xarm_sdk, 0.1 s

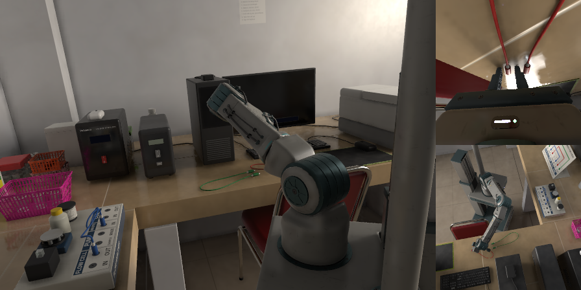R 140 -569 15, -51 -1 -86, 2 -100 0, 27. Base. Camera 69 629 486, 29 -91 -29, -96 -28 -8
arm.set_servo_cartesian([139.6, -568.7, 15.4, -179.9, 31.0, 1.5])
arm.set_gripper_position(209)
base.move(0.0, 0.0, 0.0)

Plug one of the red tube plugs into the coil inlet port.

arm.set_servo_cartesian([139.9, -567.8, 10.9, -179.7, 30.9, 1.6])
